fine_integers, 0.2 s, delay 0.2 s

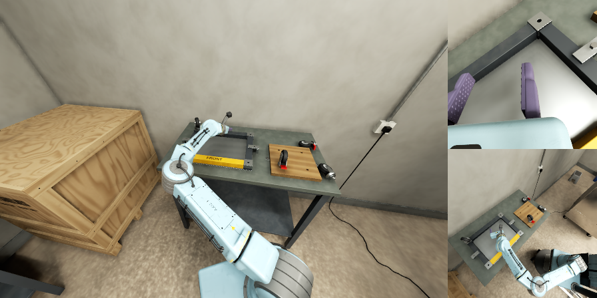R 770 -80 139, 53 -73 -43, -81 -58 -1, 65. Camera 23 162 617, 75 -20 -63, -26 -96 0
77030,-8039,13861,20491,-10617,13078,6488

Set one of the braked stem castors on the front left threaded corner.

65922,-13659,14085,17898,-11919,10009,6489
